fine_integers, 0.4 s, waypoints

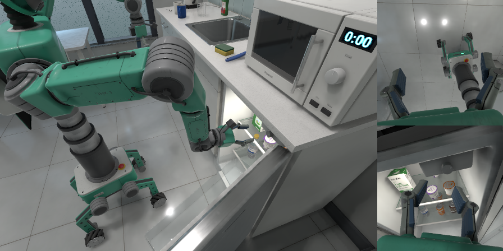R 602 -519 786, 95 -23 -23, -31 -86 -41, 46. L 455 131 956, 0 0 -100, 0 -100 0, 116. Base. Camera 153 -843 1325, 35 64 -68, 85 -53 -5
60207,-51907,78574,-22344,7922,-18690,4614,45501,13129,95637,-31398,0,19,11600,0,0,0

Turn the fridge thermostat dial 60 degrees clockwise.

63833,-54602,77345,-20076,8245,-20759,4617,45516,13162,95618,-31389,-1,27,11600,0,-12,1
